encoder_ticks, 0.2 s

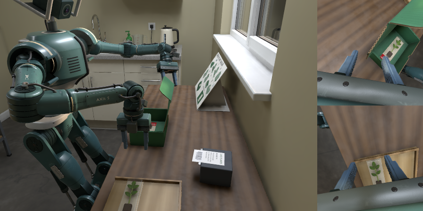R joints 81 63 -88 104 85 -85 -50, 444 -317 136, 0 0 -100, 100 1 0, 63. L joints 65 53 -61 93 99 -68 -23, 530 188 198, 20 -60 -78, -84 -51 18, 54. Torso joints 420. Base. Camera 619 -1022 618, -12 90 -41, 99 12 -2
2969,2770,1047,3232,3011,1079,1484,63,2784,2654,1355,3110,3177,1279,1787,54,420,0,0,2048

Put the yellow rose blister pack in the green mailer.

2987,2825,1028,3183,3027,1090,1382,63,2784,2654,1355,3110,3176,1278,1787,54,420,0,0,2048
